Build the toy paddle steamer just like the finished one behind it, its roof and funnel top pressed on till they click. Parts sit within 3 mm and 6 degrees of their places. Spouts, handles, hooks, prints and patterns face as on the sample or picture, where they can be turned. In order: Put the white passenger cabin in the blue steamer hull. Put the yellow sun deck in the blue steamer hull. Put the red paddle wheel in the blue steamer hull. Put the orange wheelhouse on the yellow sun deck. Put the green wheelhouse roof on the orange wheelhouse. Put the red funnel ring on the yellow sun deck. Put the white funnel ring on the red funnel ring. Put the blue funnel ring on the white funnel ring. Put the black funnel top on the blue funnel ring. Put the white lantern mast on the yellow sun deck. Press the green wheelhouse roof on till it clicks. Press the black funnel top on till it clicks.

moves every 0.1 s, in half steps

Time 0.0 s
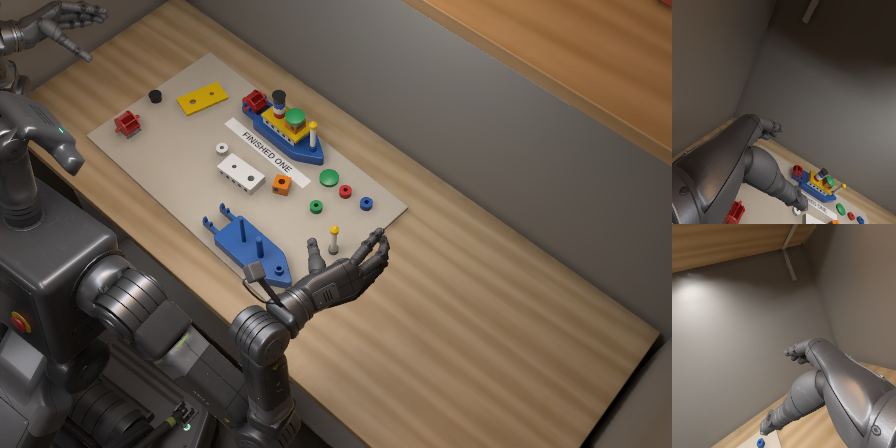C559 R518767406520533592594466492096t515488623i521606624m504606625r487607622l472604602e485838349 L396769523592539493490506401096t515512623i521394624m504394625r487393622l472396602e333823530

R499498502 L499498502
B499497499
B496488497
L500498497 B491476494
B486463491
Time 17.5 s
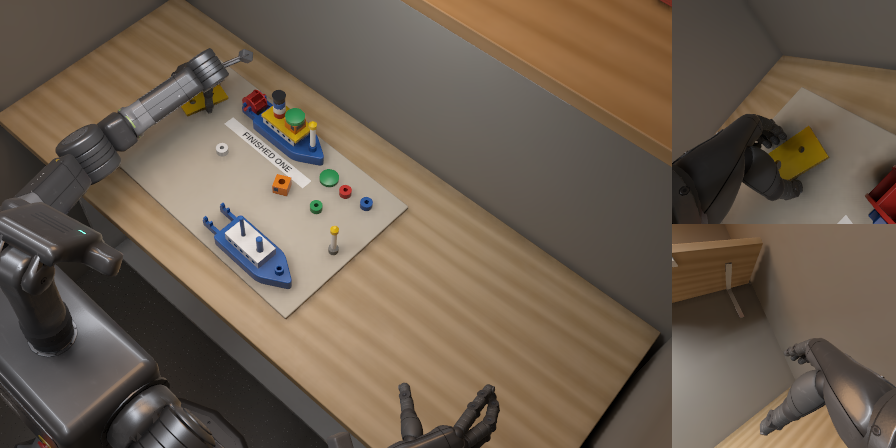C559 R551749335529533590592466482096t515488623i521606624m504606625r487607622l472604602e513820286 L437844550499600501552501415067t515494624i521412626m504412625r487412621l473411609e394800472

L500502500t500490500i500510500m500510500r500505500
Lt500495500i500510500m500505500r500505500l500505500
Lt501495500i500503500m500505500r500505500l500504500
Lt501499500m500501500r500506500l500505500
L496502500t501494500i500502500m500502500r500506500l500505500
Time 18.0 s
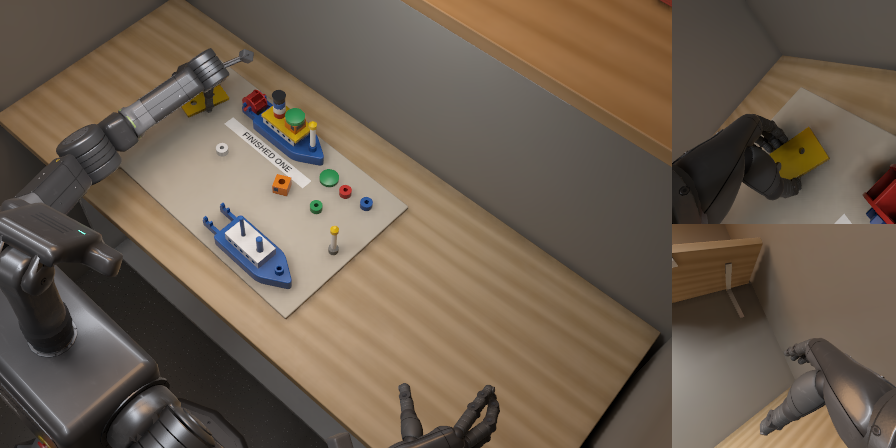C559 R551749335529533590592466482096t515488623i521606624m504606625r487607622l472604602e513820286 L437844550499600501552501415056t514491624i521419626m504420626r487422621l473421609e395799472

Lt501493500i500503500
Lt501492500r500503500
Li500503499m500502499r501500500l499502500
hold
L496498502t500492500
L496494502
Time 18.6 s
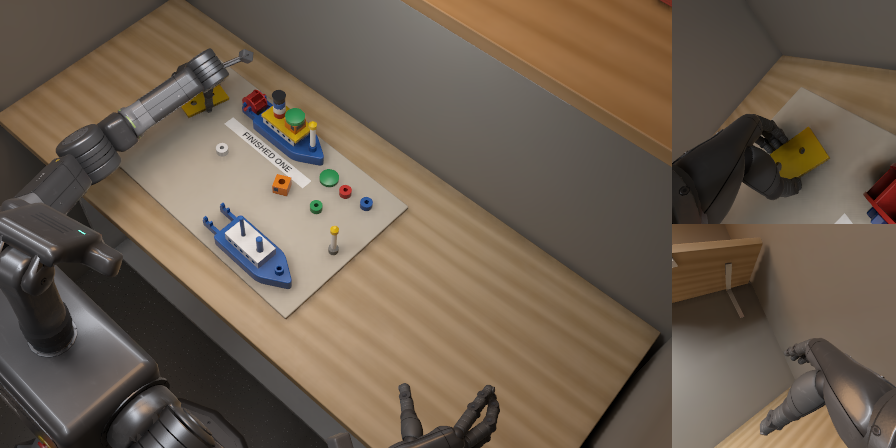C559 R551749335529533590592466482096t515488623i521606624m504606625r487607622l472604602e513820286 L437844550499600501552501415055t515490625i521421625m504421625r488423621l472424609e394800472

L498490501500500500500i500503500r499500500
L500476496500506500500
L500456488500512500500
L505444477500528500500
L510444460500548500500
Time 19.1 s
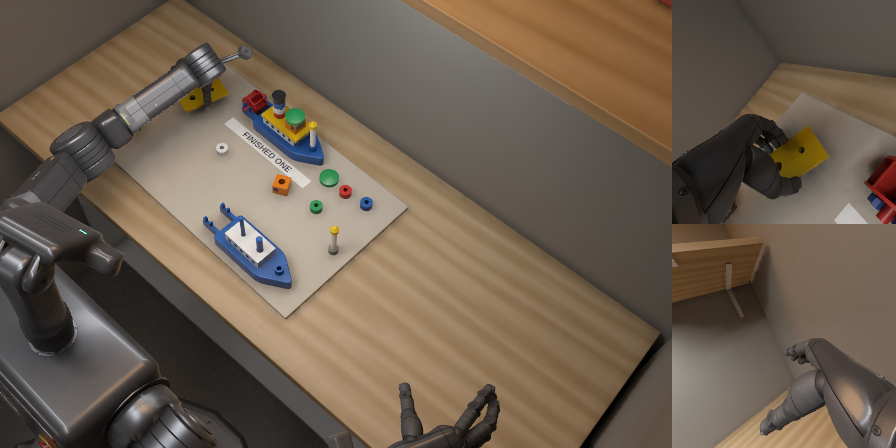C559 R551749335529533590592466482096t515488623i521606624m504606625r487607622l472604602e513820286 L437839549499600501548501412054t515490625i521420625m504420625r487423621l472424609e390799473

L516454446500564500500
L517466440500570500500
L519474439499570498500
L518480442497570499500e434504500
L518484442497570499500t499493499r500501500e441498501
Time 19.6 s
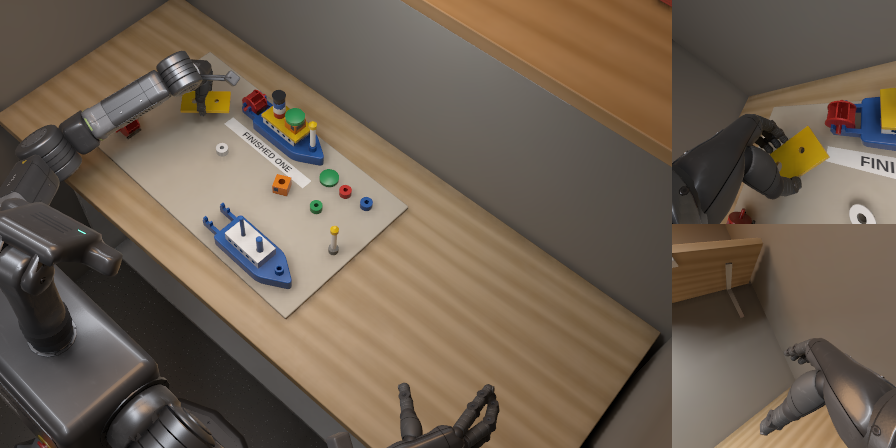C559 R551749335529533590592466482096t515488623i521606624m504606625r487607622l472604602e513820286 L442829535499600502490501401054t515490625i521420625m504420625r487423621l472424609e372803474

L520486441500572500500
L520486441499572498500
L518484442499570498500
L518484442497570499500
L520486441498570501500
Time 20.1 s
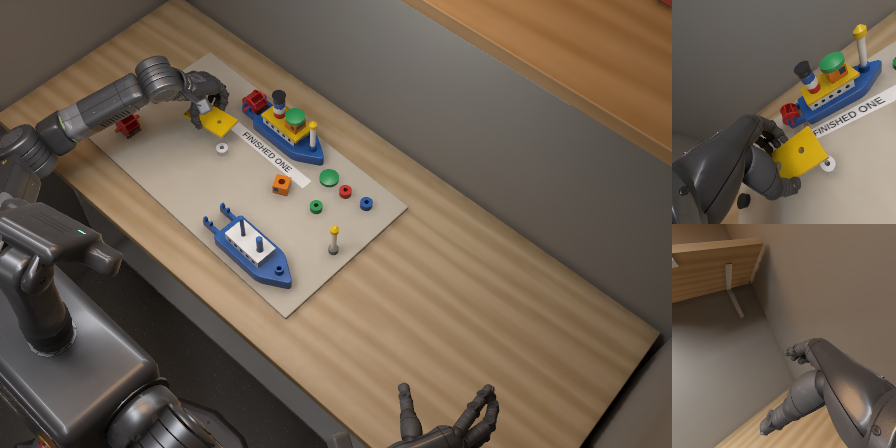C559 R551749335529533590592466482096t515488623i521606624m504606625r487607622l472604602e513820286 L447826520500600501435501424054t514489624i521420625m504420625r487423621l472424609e362803473

L520484441500570500500
L520484441499570498500
L518484442499572498500
L519486444499570498500
L520486441500570500500
